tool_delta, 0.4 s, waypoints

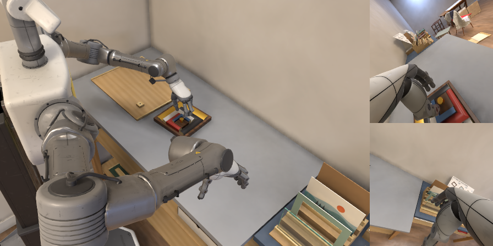R 109 817 596, 0 100 0, 91 0 42, 104, tips 9 -10 133, 25 112 135, 6 113 135, -11 113 131. L 0 1087 1207, 3 100 0, -72 2 69, 42, tips 14 -22 134, 26 -79 135, 7 -80 135, -11 -43 71. Base. Camera 1194, 1 69 72, 100 -1 0

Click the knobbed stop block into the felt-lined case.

R499500500500500500500i500500500m500500500 L499498444500500500499t500500500i500500500m500500500r500500500 B500500500
